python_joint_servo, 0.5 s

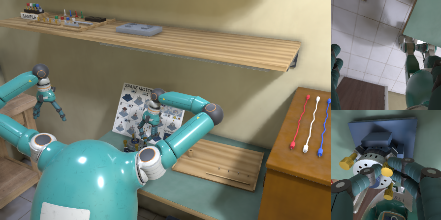R joints 135 76 -88 116 -54 76 -7, 411 -111 982, -13 27 -96, -31 -93 -22, 8, tips 0 -13 146, 12 11 145, -12 12 147. L joints 124 109 -53 121 -51 115 -37, 320 341 1095, 0 0 -100, 0 -100 0, 126, tips 0 75 145, 12 -74 147, -12 -74 147. Torso joints 376. Camera -834 -500 1815, 86 20 -46, 22 -98 0
right.servo_j([2.356, 1.321, -1.533, 2.033, -0.943, 1.325, -0.117])
right.gripper.move(0.008)
right.move_thumb(0.000, -0.013, 0.146)
right.move_index(0.012, 0.011, 0.145)
right.move_middle(-0.012, 0.012, 0.147)
left.servo_j([2.173, 1.899, -0.932, 2.119, -0.892, 2.015, -0.648])
left.gripper.move(0.126)
left.move_thumb(0.000, 0.075, 0.145)
left.move_index(0.012, -0.074, 0.147)
left.move_middle(-0.012, -0.074, 0.147)
torso.move(0.376)

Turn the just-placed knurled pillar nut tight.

right.servo_j([2.496, 1.314, -1.712, 2.028, -0.891, 1.262, 0.918])
right.gripper.move(0.000)
right.move_thumb(0.000, -0.002, 0.141)
right.move_index(0.012, 0.006, 0.144)
right.move_middle(-0.012, 0.001, 0.142)
left.servo_j([2.173, 1.902, -0.932, 2.118, -0.892, 2.016, -0.650])
